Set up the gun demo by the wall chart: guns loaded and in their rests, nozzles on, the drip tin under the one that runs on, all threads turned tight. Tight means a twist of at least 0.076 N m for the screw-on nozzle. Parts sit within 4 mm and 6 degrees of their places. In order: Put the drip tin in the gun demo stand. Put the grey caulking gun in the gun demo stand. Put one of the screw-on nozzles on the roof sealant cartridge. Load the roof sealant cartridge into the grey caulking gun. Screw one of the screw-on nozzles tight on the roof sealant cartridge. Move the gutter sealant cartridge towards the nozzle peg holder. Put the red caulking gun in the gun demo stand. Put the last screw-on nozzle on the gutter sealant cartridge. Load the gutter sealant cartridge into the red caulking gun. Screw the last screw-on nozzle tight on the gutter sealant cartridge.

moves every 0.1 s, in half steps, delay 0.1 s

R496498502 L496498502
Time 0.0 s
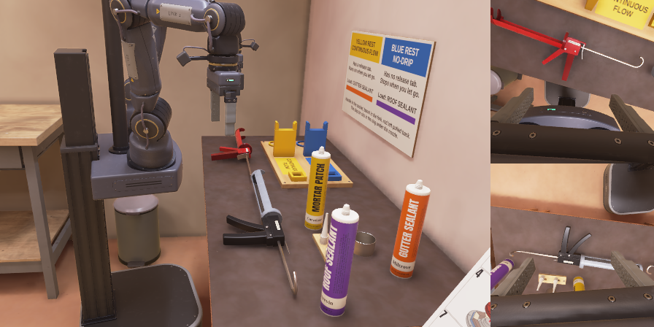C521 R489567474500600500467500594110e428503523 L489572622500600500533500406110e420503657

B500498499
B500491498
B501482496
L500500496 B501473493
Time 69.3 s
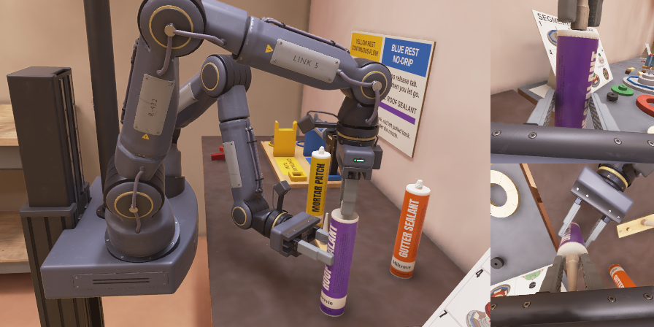C521 R550587415500600500501500600026e475506404 L550610414573500432432501427048e490538478

R496498502500384500500
R496498502500384500500
R499498503499384498500
R498498501499386498500
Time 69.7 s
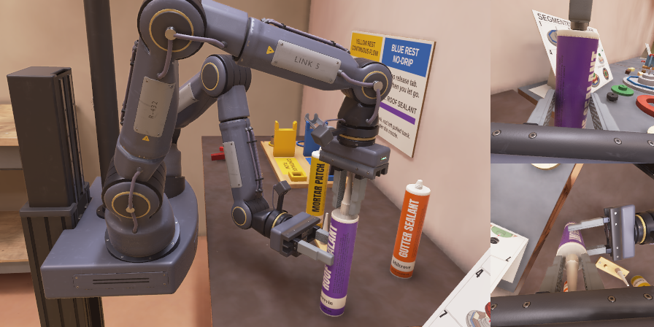C521 R549587414500600500426500568026e475507402 L550610414573500432432501427048e490538478

R498498501500386500500
R496498502500386500500
R497498504500386500500
R497498504500388500500
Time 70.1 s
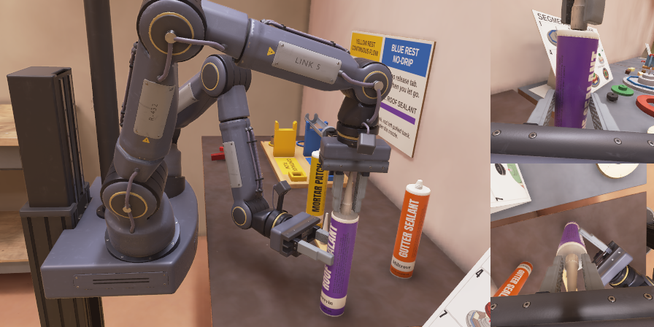C521 R549587414500600500400500491026e475507401 L550610414573500432432501427048e490538478

R498498501500384500500
R498498501499384498500
R496498502499384498500
R496498502500386500500
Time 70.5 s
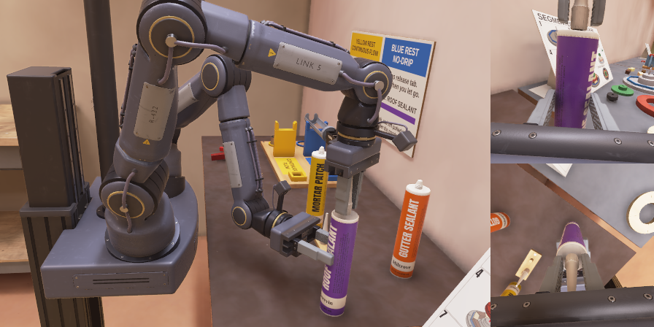C521 R549587414500600500440500420026e475508399 L550610414573500432432501427048e490538478

R498498501500414500500
R498500501500458500500
hold
R497498504500500500488
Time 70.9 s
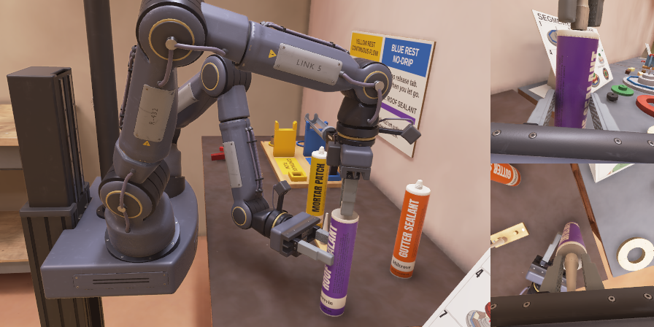C521 R549587414500600500485500401026e475508398 L550610414573500432432501427048e490538478

hold
hold
hold
hold
hold
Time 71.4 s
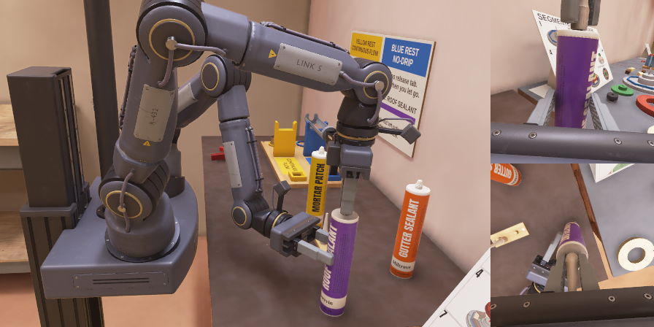C521 R549587415500600500485500401018e475508398 L550610414573500432432501427048e490538478

hold
R498498501500528500500
R498498501500570500500
R498498501500598500500
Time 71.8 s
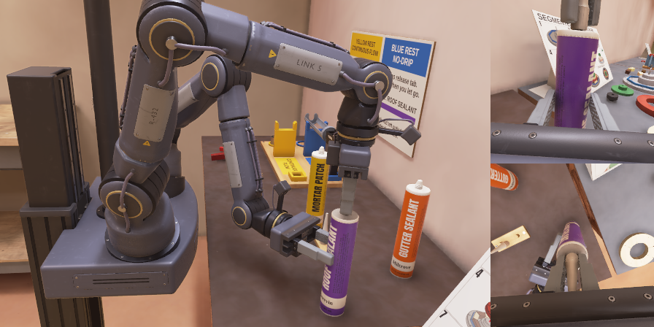C521 R549587414500600500471500404018e475508398 L550610414573500432432501427048e490538478

R496500502499606498500
R496500502500608500500
R496500502500608500500
R498500501500608500500
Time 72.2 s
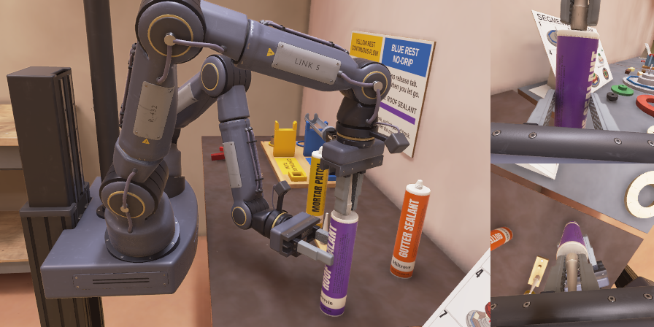C521 R549587414500600500413500451018e475508399 L550610414573500432432501427048e490538478

R498500501500610500500
R498500501500608500500
R498500501498608501500
R496500502498608501500
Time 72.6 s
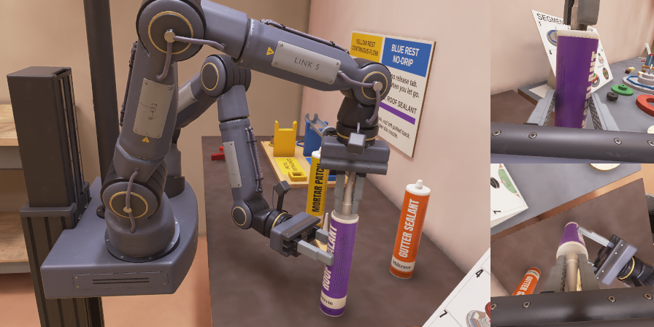C521 R549587414500600500404500527018e475507401 L550610414573500432432501427048e490538478

R496500502500606500500
R496500502500608500500
R496500502500606500500
R498500501500608500500
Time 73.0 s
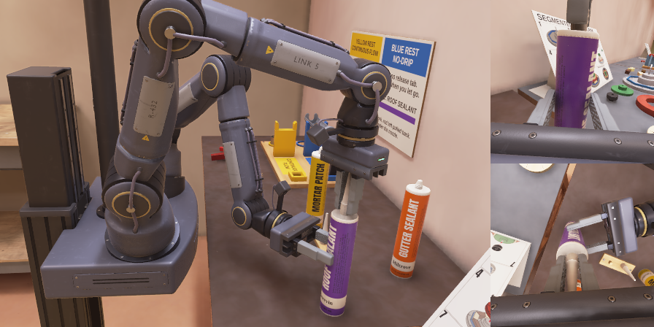C521 R549587414500600500450500587018e475506403 L550610414573500432432501427048e490538478

R496500502500608500500
R496500502500606500500
R496500502500606500500
R496500502500606500500
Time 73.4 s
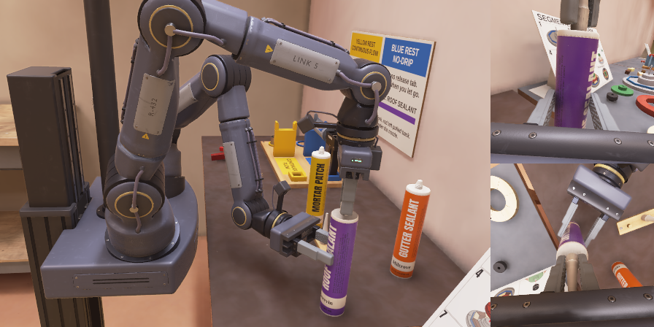C521 R549587414500600500526500597018e475506404 L550610414573500432432501427048e490538478

R496500502500608500500
R496500502500606500500
R498500501500606500500
R498500501500608500500
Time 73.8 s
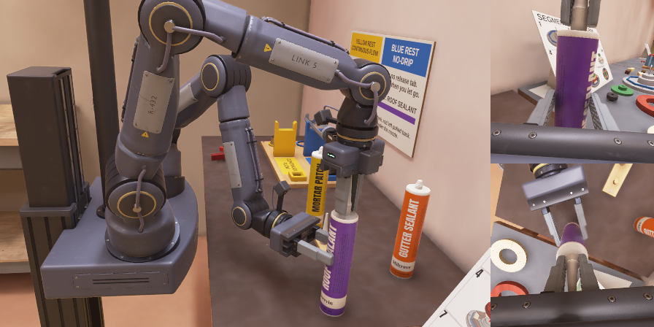C521 R549587414500600500586500550018e475505406 L550610414573500432432501427048e490538478

R496500502500606500500
R496500502498608501500
R496500502498606501500
R498500501500598500500
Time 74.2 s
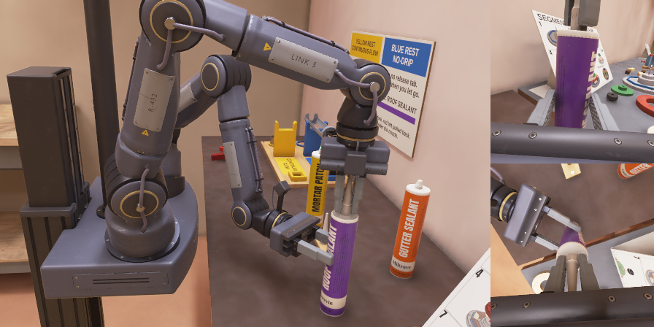C521 R549587414500600500597500475018e475505408 L550610414573500432432501427048e490538478

R496500502500578500500
R497500504500560500500
R497500504500546500500
R498498501500530500500
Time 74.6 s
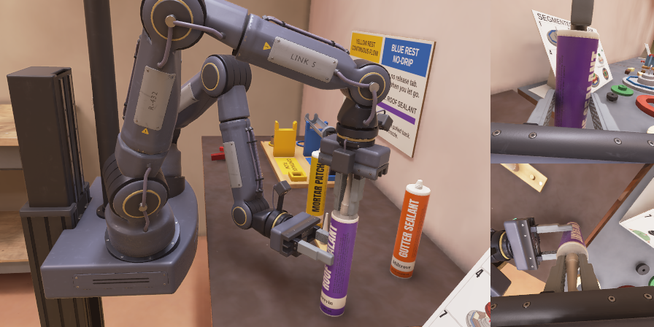C521 R549587414500600500571500430018e475504410 L550610414573500432432501427048e490538478

R498498501500522500500
R498498501500514500500
hold
R496500502
